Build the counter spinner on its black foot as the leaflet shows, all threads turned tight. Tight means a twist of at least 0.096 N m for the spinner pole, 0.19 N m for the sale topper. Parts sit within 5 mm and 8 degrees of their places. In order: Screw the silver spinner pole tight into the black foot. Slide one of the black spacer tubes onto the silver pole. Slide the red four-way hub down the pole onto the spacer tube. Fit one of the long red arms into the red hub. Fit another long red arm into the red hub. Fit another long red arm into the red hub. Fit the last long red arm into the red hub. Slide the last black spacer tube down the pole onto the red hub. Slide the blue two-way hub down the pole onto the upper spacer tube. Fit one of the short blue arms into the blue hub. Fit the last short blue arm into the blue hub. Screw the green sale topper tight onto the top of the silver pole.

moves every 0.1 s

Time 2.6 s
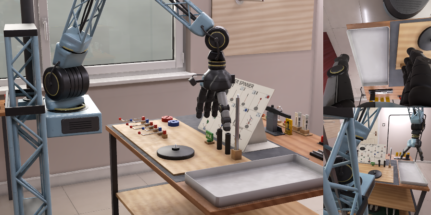C513 R548609675501600500472500596152t500408676i530590678m500590678r470590678e453475691

hold
Ri500503499r500503499
Ri500513494r500513494
Ri500520490r500520490
Ri500528483r500528483
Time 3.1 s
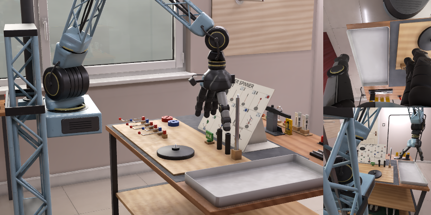C513 R548609675501600500472500596152t500408676i530606671m500590678r470606671e453475691

Ri500521485r500521485
Ri500511491r500511491
Ri500505496r500505496
hold
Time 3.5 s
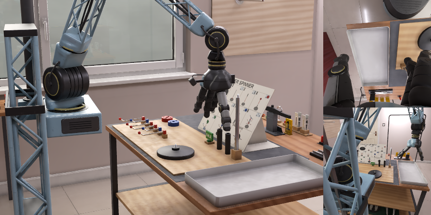C513 R548609675501600500472500596152t500407676i530619662m500590678r470619662e453475691

Ri500507494r500507494
Rt500504500m500497500
Rt500507500m500493500
R500500500500501500500t500510500m500490500
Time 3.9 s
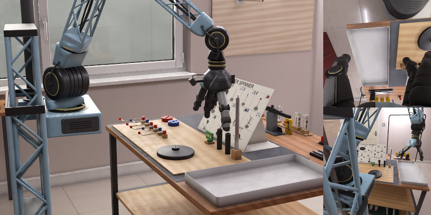C513 R548609675501600500472500596148t500413676i530624657m500585679r470624657e453475691

Rt500510499m500490499
Rt500510499m500490499
Rt500508500m500490500
Rt500506500m500490500
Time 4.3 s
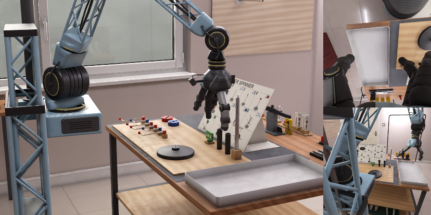C513 R548609675501600500473500596124t500424676i530625657m500571678r470625657e453475691

Rt500506500m500489500 B496500496
Rt500507500m500489500 B485500486
Rt500508500m500489500 B470501472
R497499498t500508499m500489500 B457502459
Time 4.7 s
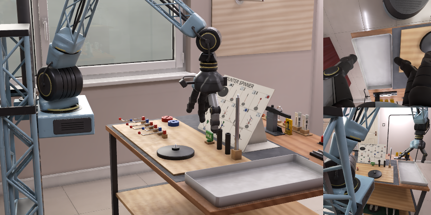C513 R536609663500600499478501598103t500432676i530625657m500558678r470625657e446475687

R498499498t500508499m500488500 B448502451
R499499499t500508500m500488500 B444503449
Rt500509500m500488500 B445503449
Rt500509500m500489500 B451502455
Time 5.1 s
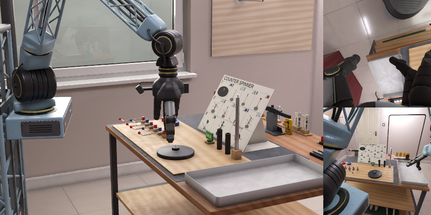C513 R502609636501600500494500600080t500441676i530625657m500544678r470625657e417475674

Rt500510500m500489500 B462501466
Rt500509500m500488500 B476501478
R502501501t500510500m500488500
R503501502t500511500m500489500
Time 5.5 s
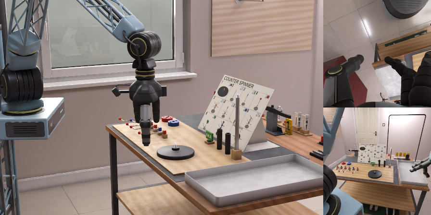C513 R489609629501600500499500600055t500451676i530625657m500530678r470625657e402475670

Rt500512500m500495500
Rt500512500m500496500
Rt500512500
R500500500t500512500
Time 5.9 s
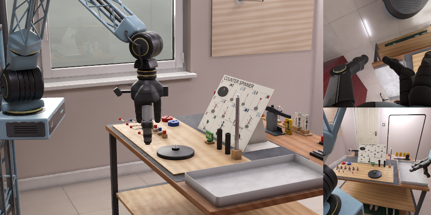C513 R489609630501600500499500600037t500465676i530625657m500525678r470625657e403475670

Rt500501499m500497499
Rt500506498i500498502m500488496r500498502
Rt500502500i500500499m500501500r500500499
Rt500504500m500503501
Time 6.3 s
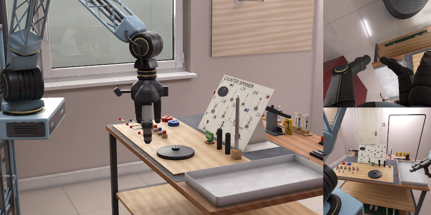C513 R489609630501600500499500600027t500470675i530622659m500520677r470622659e403475670

R502500502t500503501i500501499m500506502r500501499
R507500510500499500500t500502500m500497500
R514500521500497500500t500507498i500501499m500487496r500501499
R524501534500495500500t500501500i500504497m500502500r500504497
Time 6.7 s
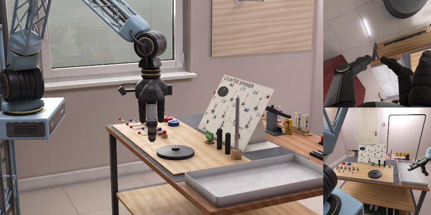C513 R494609636501600500496500600019t500474675i530621661m500516676r470621661e404475671

R532501544500494500500i500504496r500504496
R535501549500494500500i500504496r500504496
R535501550500493500500i500502498r500502498
R536501549500493500500
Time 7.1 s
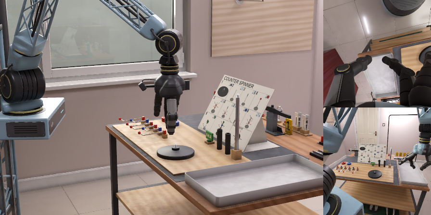C513 R509610657500600499486501599028t500473675i530625657m500524678r470625657e413477675

R536502549500493500500
R535501549500493500500
R535501549500493500500
R536501549501493499500
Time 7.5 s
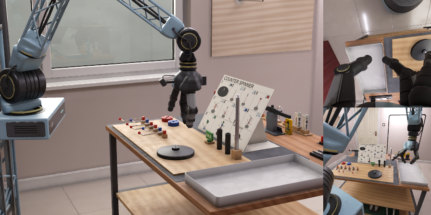C513 R525610678500600499476501597028t500473675i530625657m500525678r470625657e425481679

R535502549501493499500
R535501549500494500500
R535501550500494500500
R535502550500493499500
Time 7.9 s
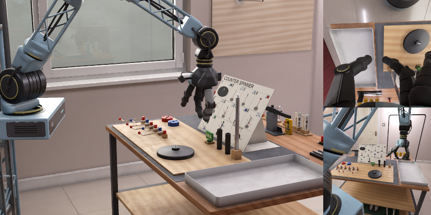C513 R540611700499600500467500594028t500473675i530625657m500525678r470625657e438487684

R535501548500493499500
R535501549500493499500
R535502549500493500500
R535501548500493500500
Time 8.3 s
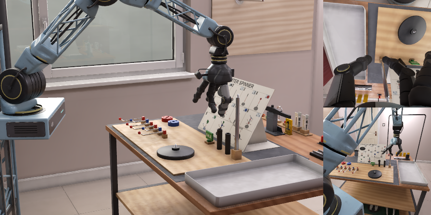C513 R555611721499600499457500590028t500473675i530625657m500525678r470625657e452496691

R532501545501494499500
R524501534501496499500
R515500521500497499500
R507500509
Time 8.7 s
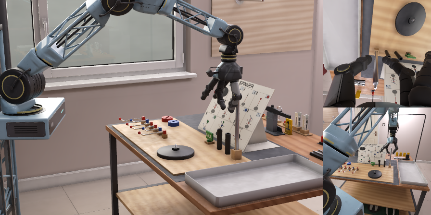C513 R565612734500600500451500587028t500473675i530625657m500525678r470625657e462504699

hold
hold
hold
hold
hold
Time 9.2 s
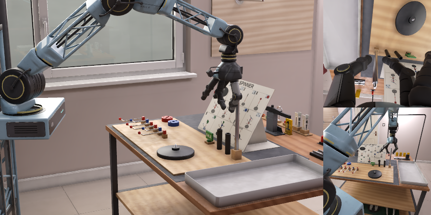C513 R565612734500600500451500587028t500473675i530625657m500525678r470625657e462504699

Re502498496
Re503496496
hold
hold
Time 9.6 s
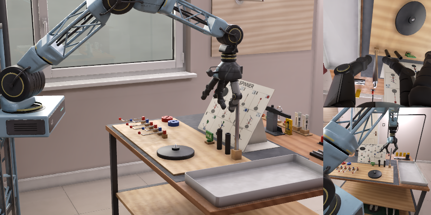C513 R565611734500600500452500587028t500473675i530625657m500525678r470625657e462503698

hold
hold
R503501501
R506504503
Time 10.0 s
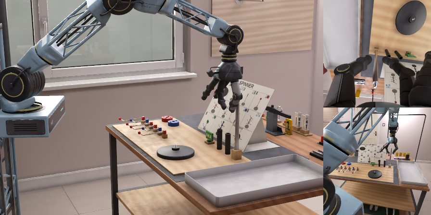C513 R566612734500600500452500587028t500473675i530625657m500525678r470625657e463504698

R512508506
R516510509
R519512511
R518512510
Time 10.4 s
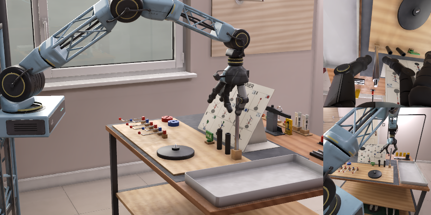C513 R573616738500600500452500587028t500473675i530625657m500525678r470625657e468510701

R513509507
R508505504t500501500m500499500
R504502502500501499500t500504500m500496500
hold
